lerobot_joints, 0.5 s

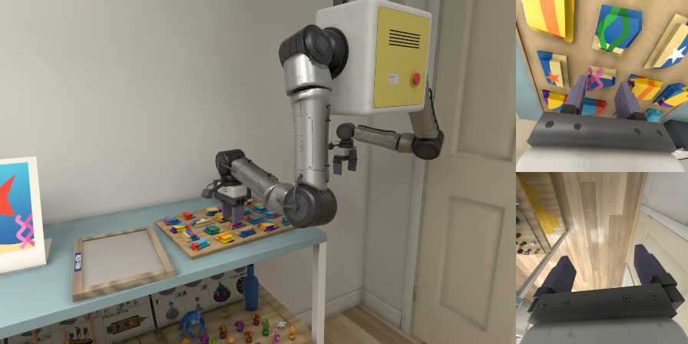R joints -8 38 -7 118 37 -101 22, 338 -356 940, 0 0 -100, 0 -100 0, 94. L joints -17 9 6 123 11 -107 88, 284 301 908, 0 0 -100, 100 -4 0, 47. Torso joints 521. Base. Camera -565 892 1287, 75 -62 -23, -64 -77 -2
{"right_j1.pos": -7.7, "right_j2.pos": 37.8, "right_j3.pos": -6.9, "right_j4.pos": 117.8, "right_j5.pos": 36.6, "right_j6.pos": -100.5, "right_j7.pos": 22.1, "right_grip.pos": 100, "left_j1.pos": -16.8, "left_j2.pos": 9.1, "left_j3.pos": 5.6, "left_j4.pos": 123.2, "left_j5.pos": 10.7, "left_j6.pos": -106.7, "left_j7.pos": 88.3, "left_grip.pos": 50, "t1.pos": 520.8, "forward.pos": 0.0, "left.pos": 0.0, "turn_left.pos": 0.0}

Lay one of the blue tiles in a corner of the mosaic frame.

{"right_j1.pos": -7.8, "right_j2.pos": 37.7, "right_j3.pos": -6.9, "right_j4.pos": 117.7, "right_j5.pos": 36.6, "right_j6.pos": -100.5, "right_j7.pos": 22.1, "right_grip.pos": 100, "left_j1.pos": -17.3, "left_j2.pos": 8.6, "left_j3.pos": 5.4, "left_j4.pos": 120.1, "left_j5.pos": 9.9, "left_j6.pos": -103.2, "left_j7.pos": 88.1, "left_grip.pos": 50, "t1.pos": 520.8, "forward.pos": 0.0, "left.pos": 0.0, "turn_left.pos": 0.0}
